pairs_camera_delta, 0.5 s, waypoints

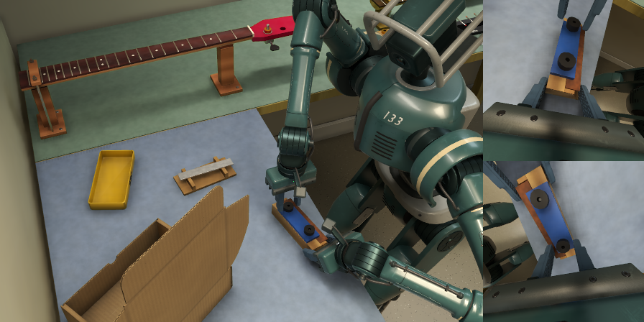R 116 103 1358, 0 70 71, -93 27 -26, 37. L 187 205 1328, -37 1 93, 84 -43 34, 58. Base. Camera 1116, -1 -70 -72

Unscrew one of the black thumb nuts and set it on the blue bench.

R: position x=+0 y=+10 z=+10 rotation rx=+0.0 ry=+4.4 rz=+4.4 | L: position x=+0 y=+1 z=+1 rotation rx=-0.4 ry=-0.2 rz=+0.2 grip=-3 | base forward=+0 left=+0 turn_left=+0.0
